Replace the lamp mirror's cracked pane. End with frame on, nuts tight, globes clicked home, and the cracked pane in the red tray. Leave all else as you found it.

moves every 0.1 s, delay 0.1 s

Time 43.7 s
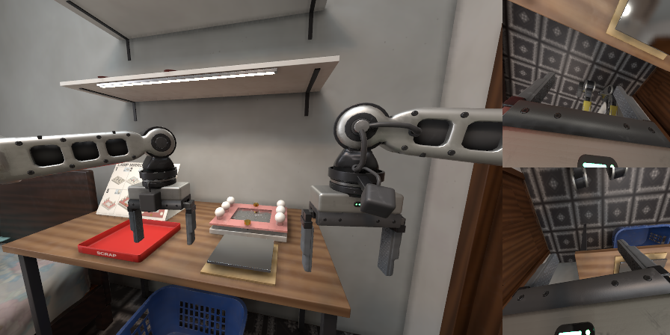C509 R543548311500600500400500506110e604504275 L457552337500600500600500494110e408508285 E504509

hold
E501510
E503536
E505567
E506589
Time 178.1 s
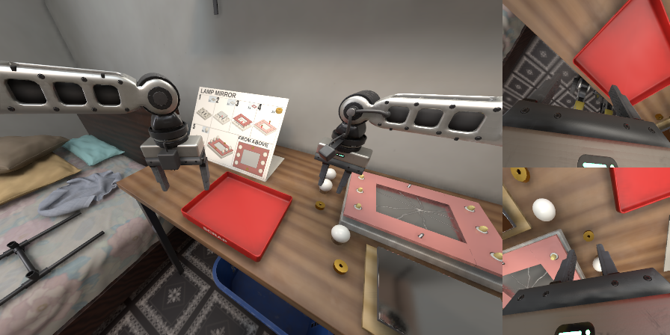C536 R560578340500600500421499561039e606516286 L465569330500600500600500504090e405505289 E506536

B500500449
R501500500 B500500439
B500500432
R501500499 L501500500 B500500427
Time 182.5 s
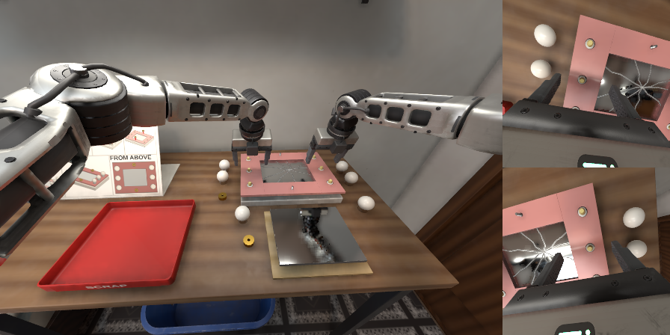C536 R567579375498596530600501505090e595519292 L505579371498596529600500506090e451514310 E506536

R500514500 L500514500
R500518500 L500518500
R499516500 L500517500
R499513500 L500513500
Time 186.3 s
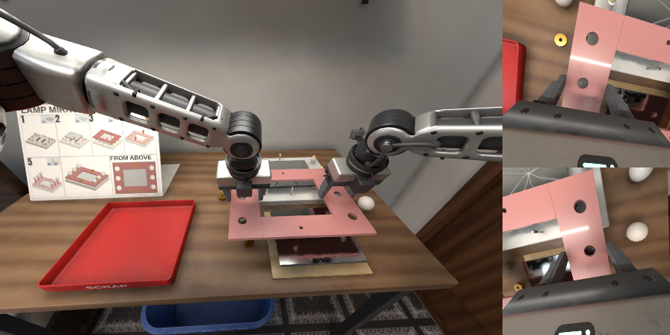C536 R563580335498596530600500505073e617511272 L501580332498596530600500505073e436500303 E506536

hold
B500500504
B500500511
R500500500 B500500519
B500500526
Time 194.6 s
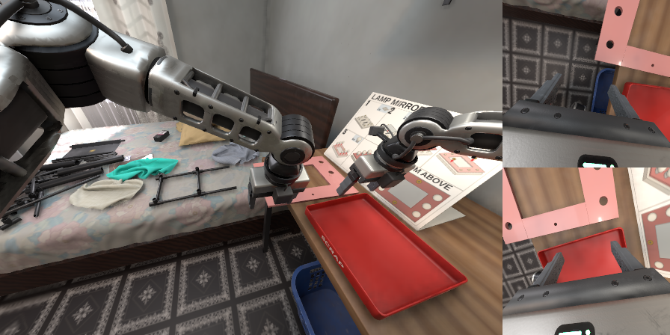C536 R578579339494595530598501520088e623515265 L517579327493595530598501519087e455499305 E506536

hold
B500500498
B500500493
B500500486
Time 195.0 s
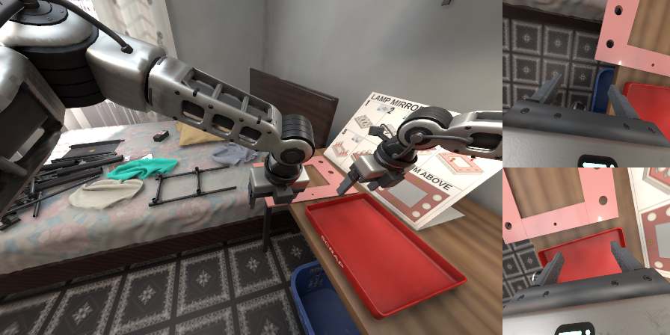C536 R578579339494595529598501520088e623515266 L517579327493595529598501519087e454499305 E506536

B500500478
R501500499 L501500500 B500500470
B500500463
B500500456
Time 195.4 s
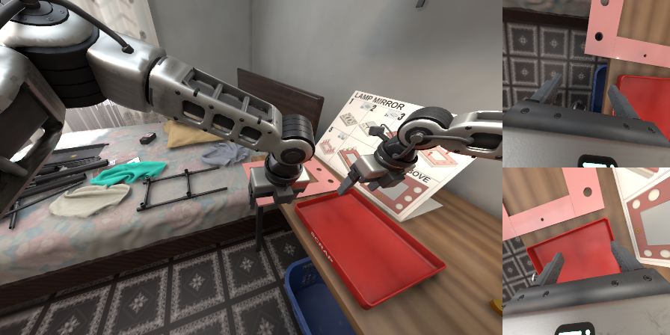C536 R578579339494595529598501520088e623515267 L518579327493595529598501519087e454499304 E506536

B500500449
R501500500 L501500500 B500500443
B500500438
B500500433
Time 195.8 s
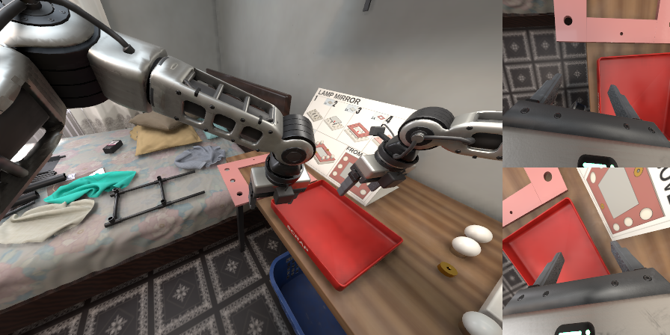C536 R578579339493595529598501520088e623515268 L518579327493595529598501519087e453499304 E506536

B500500429
B500500425
B500500421
R500500499 B500500419
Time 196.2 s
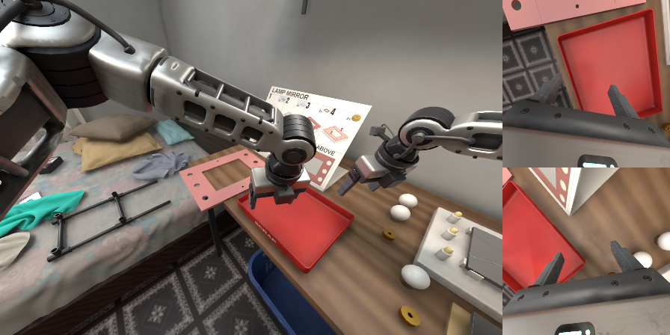C536 R578579339493595529598501520088e622515268 L518579327493595529598501519087e453499303 E506536

B500500417
B500500416
B500500415
B500500416
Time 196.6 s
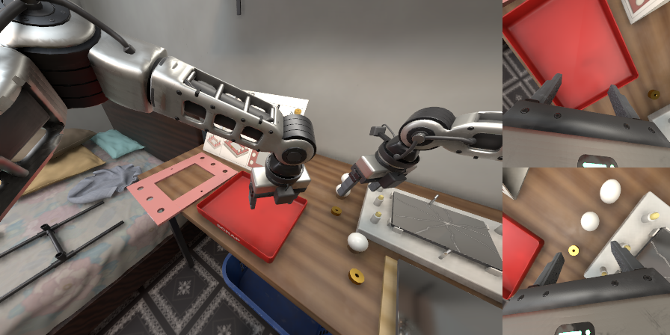C536 R578579338493595529598501520088e622515268 L518579327493595529598501519087e452499303 E506536

B500500417
B500500419
B500500421
B500500424
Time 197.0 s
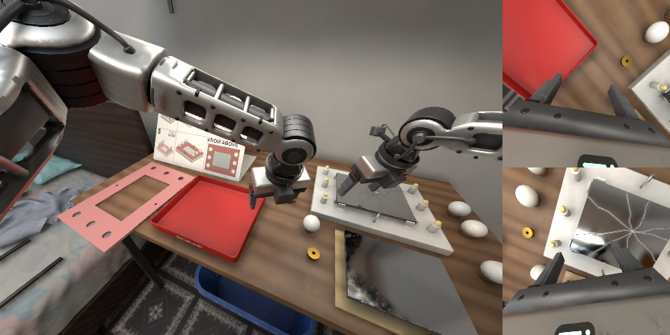C536 R578579338493595529598501520088e622515268 L518579327493595529598501519087e453499303 E506536

B500500428
B500500432
B500500437
B500500443
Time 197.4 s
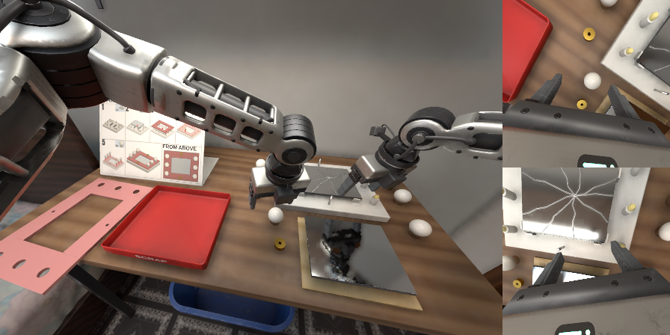C536 R578579338493595529598501520088e623515268 L518579327493595529598501519087e453499304 E506536

B500500449
R499500501 B500500455
B500500462
L499500500 B500500469
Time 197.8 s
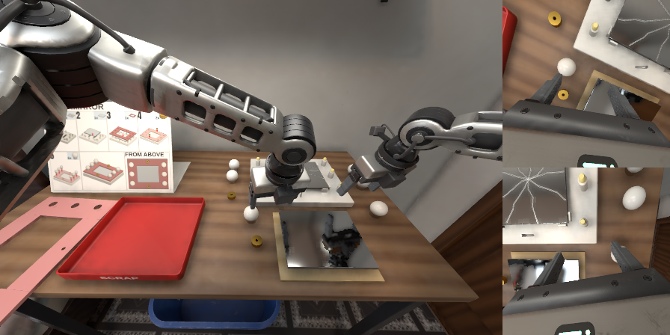C536 R578579339493595529598501520088e623515267 L518579327493595529598501519087e454499304 E506536

B500500477
B500500484
R499500501 B500500492
hold
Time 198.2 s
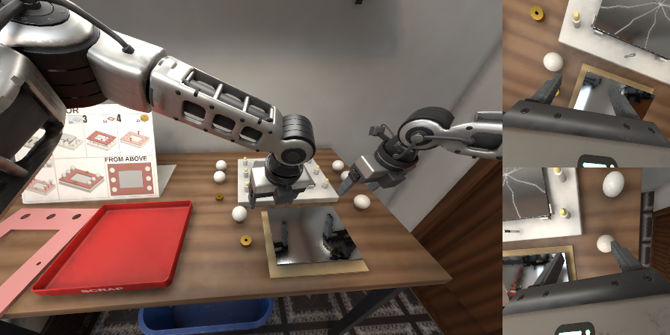C536 R578579339493595529598501520088e623515265 L518579327493595529598501519087e455499305 E506536

L499500500
hold
hold
R499500501500499500460 L500500502500502501460
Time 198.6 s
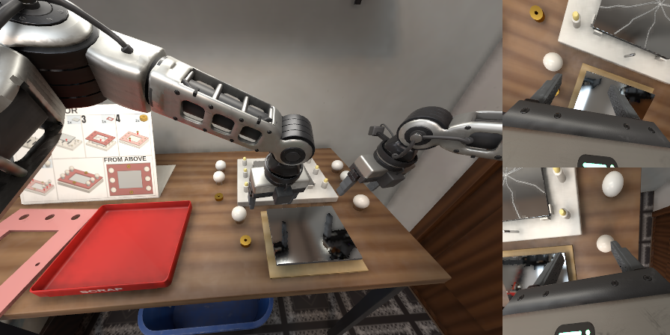C536 R578579339493595529598501520088e623515265 L517579327493595529598501519087e455499305 E506536

R496500508500491497460 L497500511499511503460
R491500517500482494460 L494500522497522506460
R486500527500472491463 L491500533496533509460
R483500533500465489500 L490500539495540510466
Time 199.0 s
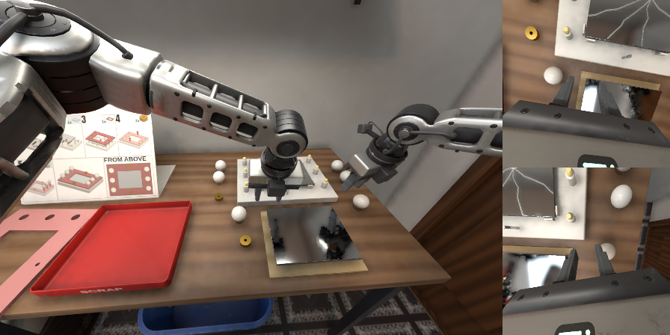C536 R575579344494596528593495537018e621515269 L516579333494596528600507496029e453501306 E506536

R482500535499462488500 L489500541495543511500e493515506
R482500536499461489500 L489500542496544511500e497514505
R482500536500461489500 L489500542496545510500e499515505
R482500535500461489500 L489500543496545510500e503517505
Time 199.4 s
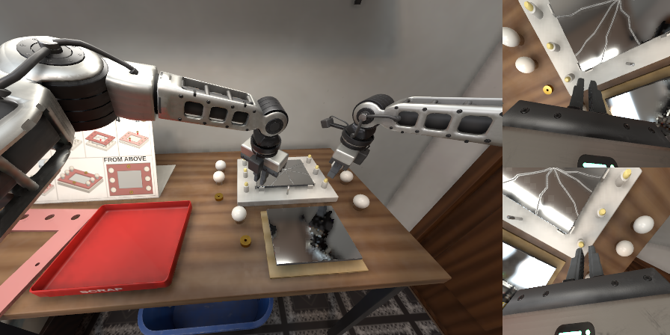C536 R568579359495597523556483581011e608516283 L511579351496597524576519438010e450508308 E506536

R482500535499462490500 L489500542496545509500e507517505
R484500533499464491500 L490500539497543509500e510517504
R488500525500472493500 L492500531498534507500e512514503
R493500516500482496500 L495501521499523504500e510510502
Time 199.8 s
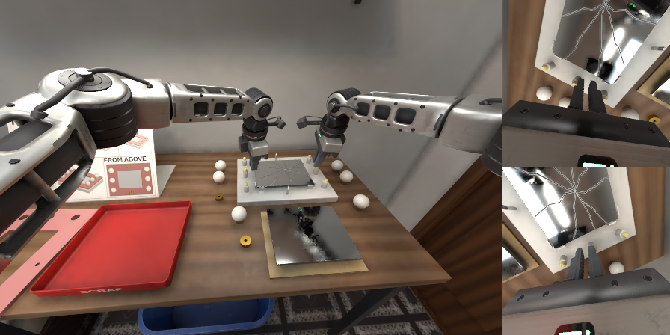C536 R560580373497598520504480598011e591520295 L506579368497598520522521405010e452515310 E506535

R497500507500492498500 L498500510500512502500
hold
hold
R501499501501500500500
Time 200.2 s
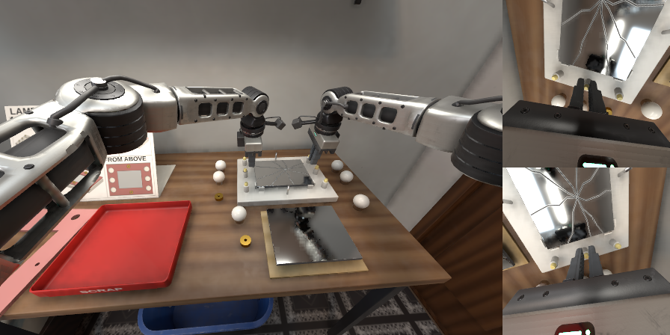C536 R559580376498598519493480598011e585521297 L505579372498598520507520402010e455518311 E506536

L500500501500500500500
R500500500
hold
R500501500 L501501499
R501507501 L501508500
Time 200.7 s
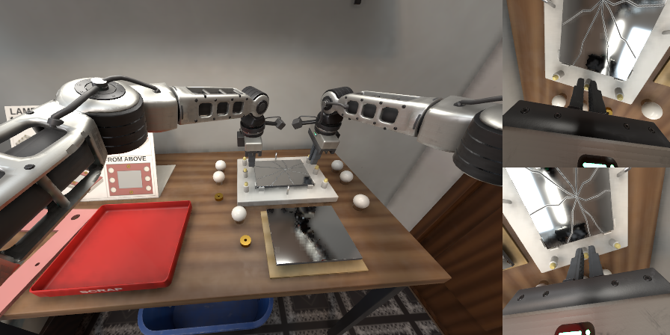C536 R559580376498598520493480598011e585521297 L505579372498598520507520402010e455518311 E506536

R501515501 L500515501
R501521501499500499500 L500520501
R500522500 L500522501
R499518500 L500518500
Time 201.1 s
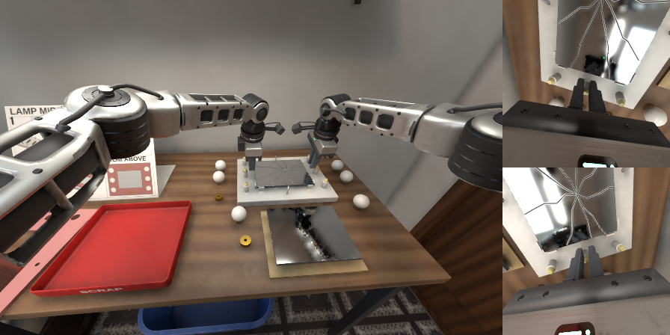C536 R559585376498598520493480598011e584524298 L505585372498598520507520402010e455521311 E506536

R500513500 L500513500
R500506500 L500506500
hold
R500500500
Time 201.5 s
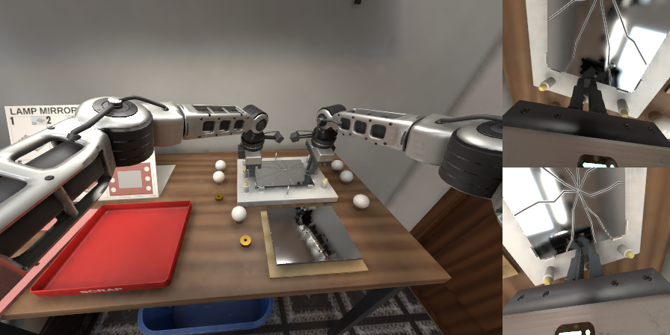C536 R559591376499598519493481598011e584527298 L505591372498598520507520402010e456524312 E506535

hold
R500500500
R499500500 L501500500
R497500500 L503500500500500499500
R495500499500499501500 L505500499
R493500499500498502500 L506500499500500499500
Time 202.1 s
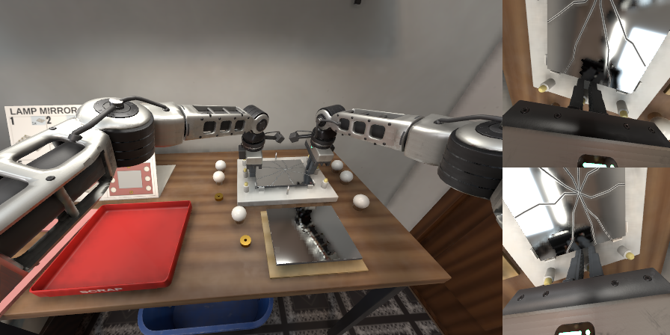C536 R558591376499598519493480598011e584527298 L506591372498598520507520402010e456524312 E506536

R491499499 L508499499500500498500
R489499499500498502500 L509499498
R488496499 L509496498500501497500
R488493499500498503500 L510493498
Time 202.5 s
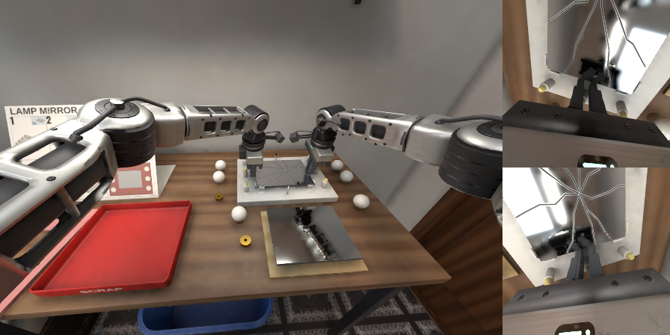C536 R559591376498598520492480598011e584527298 L506591372498598520508520402010e456525312 E506536

R488490499 L510490499
R488489499 L510489499
R488485499 L509484498
R488480499 L509479498e501487498
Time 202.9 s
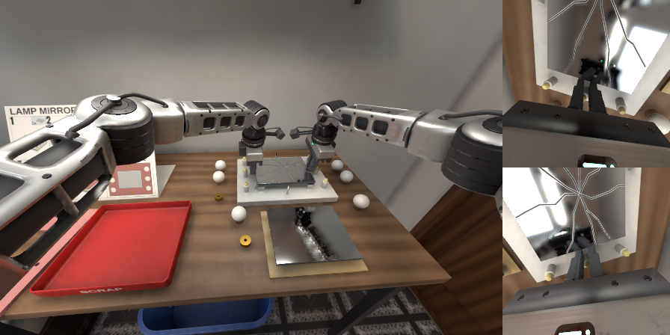C536 R559587376498598520492480598011e584526298 L506587372498598520508520402010e456523312 E506535

R488479498 L510479498
R489483498 L510483498
L510490499
R488496499
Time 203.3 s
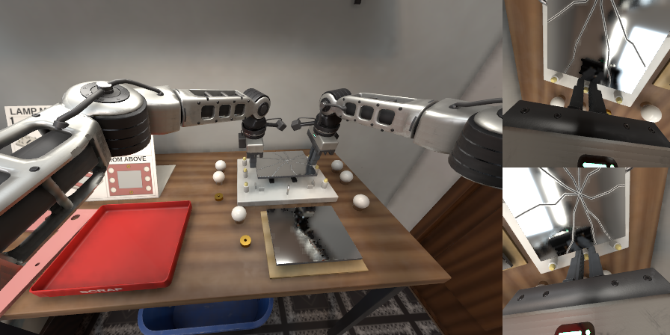C536 R559580376498598520492480598011e584522298 L506580372498598520508520402010e456519311 E506536

hold
hold
R479498492500499503500 L500498494500502497500
R469499484500500503500 L490498488500503497500
R458498476500502503500 L479498482501505497500
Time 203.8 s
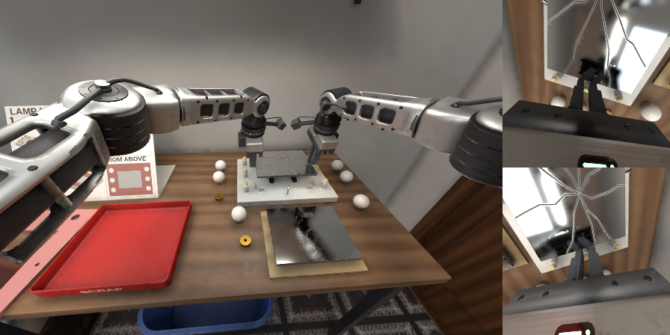C536 R557580375498598520493480598011e585521297 L505580371498598520507520402010e454518311 E506536

R451498470500503503500 L472498478501506497500
R446498466500503503500e496485498 L467498475500507497500e450489490
R445498465500504503500 L466497475500507497500e451490486
R445498465500504503500 L466497475499507497500e453493483
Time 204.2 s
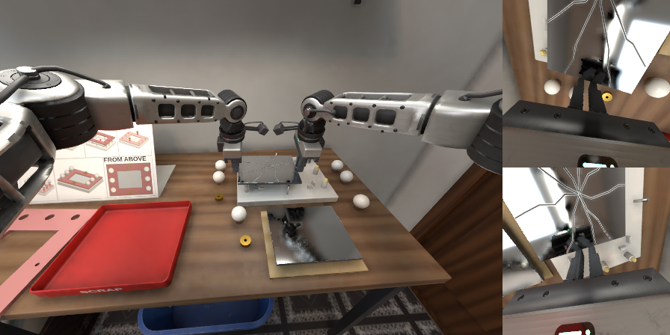C536 R543580364500598520499480598011e586517296 L490580363499598520501520402010e434514308 E506536

R445498465500504504500 L466498474499507497500
R445497465500504504500 L467498474500507497500
R445497466500504504500 L467498475500507497500
R445497466500504504500 L467498475499507497500
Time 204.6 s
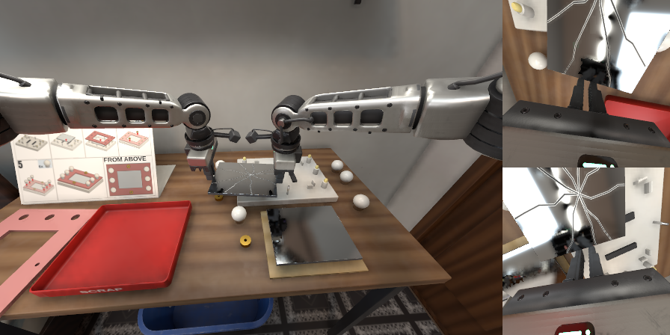C536 R524580350502598520507480598011e580512297 L472580353501598520493520402010e414513300 E506536

R445498466500504504500 L467498474499507497500
R445498465500504504500 L467498474500507497500e463505467
R445497466500504504500 L467498474500507497500
R446497467501504504500 L468498475499507497500
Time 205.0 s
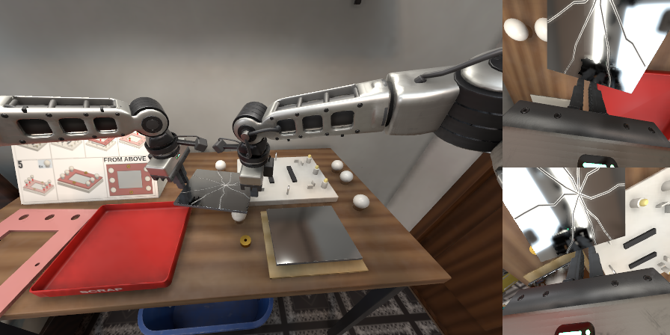C536 R506580336504598520515480597011e568509298 L454580343502598520485520403010e397515287 E506536

R449497469501503504500 L471499476499507497500
R457497475500502504500 L479499480499506497500
R467497483500502504500 L489498485
R478498492 L499498491499503497500
